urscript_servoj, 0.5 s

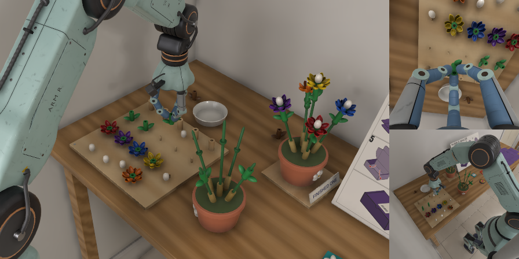R joints -18 33 89 -2 52 -55, 493 170 899, -5 1 -100, 28 96 0, 7, tips 0 -12 145, 11 6 146, -9 5 146. Torso joints 248. Base. Camera -164 -546 1658, 55 54 -64, 71 -71 2
servoj([-0.3108, 0.5724, 1.5577, -0.0276, 0.9050, -0.9572])
rq_move(242)
set_thumb([0.000, -0.012, 0.145])
set_index([0.011, 0.006, 0.146])
set_middle([-0.009, 0.005, 0.146])
set_torso([0.248])
set_base([0.000, 0.000, 0.0000])

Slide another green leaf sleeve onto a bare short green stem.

servoj([-0.1334, 0.5351, 1.3531, 0.0045, 1.3003, -1.3529])
rq_move(255)
set_thumb([0.000, -0.005, 0.142])
set_index([0.000, 0.000, 0.139])
set_middle([0.002, -0.001, 0.139])
